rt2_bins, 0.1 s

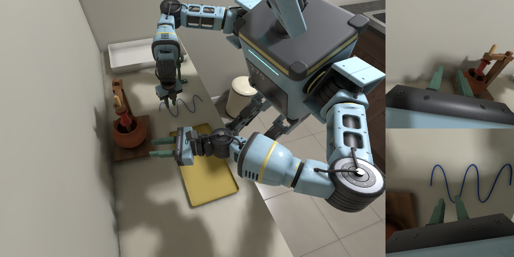R 487 -184 62, -1 -1 -100, -100 -4 1, 24. L 664 107 233, 85 -49 -20, -50 -87 -1, 32. Base. Camera 716 418 765, -30 -49 -82, -88 48 3

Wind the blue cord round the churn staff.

0 128 128 128 128 128 128 198 128 128 128 128 128 128 181 128 128 128
